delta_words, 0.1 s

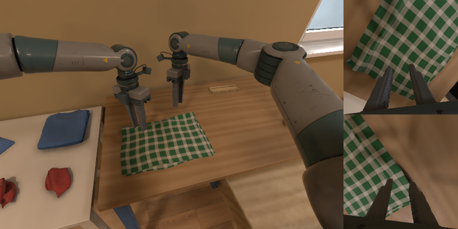R 29 452 598, -1 99 -15, 48 14 86, 34. L -125 445 436, 8 99 -12, 84 -13 -52, 34. Base. Head -14 41. Camera 1386, 0 66 75, 100 0 0

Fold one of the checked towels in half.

R left 19 down 2 near 11 tipaway 2 cw 10 L right 25 down 3 near 23 tipaway 1 ccw 10 tipleft 2 B500500500 E500500
